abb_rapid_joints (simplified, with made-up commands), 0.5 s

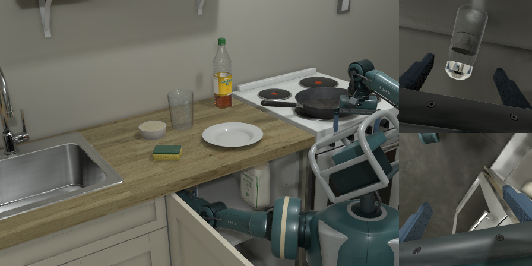R joints 159 -5 -124 56 -15 107 -130, 352 27 467, 0 0 -100, 0 100 0, 110. L joints 54 50 19 28 39 -44 -32, 558 789 83, 75 39 -54, -49 87 -5, 93. Torso joints 10. Camera -1154 118 1108, 88 25 -40, 26 -97 -5
T_ROB_R: MoveAbsJ [159.4,-4.9,-124.0,56.2,-15.0,107.4,-129.6], v10, fine, tool0;
T_ROB_R: g_MoveTo 110.0;
T_ROB_L: MoveAbsJ [54.1,50.4,18.6,28.0,39.0,-44.4,-31.7], v10, fine, tool0;
T_ROB_L: g_MoveTo 93.3;
Set_torso [10.5];

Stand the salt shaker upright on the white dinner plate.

T_ROB_L: MoveAbsJ [56.3,49.7,19.2,22.1,41.4,-39.0,-38.7], v50, fine, tool0;
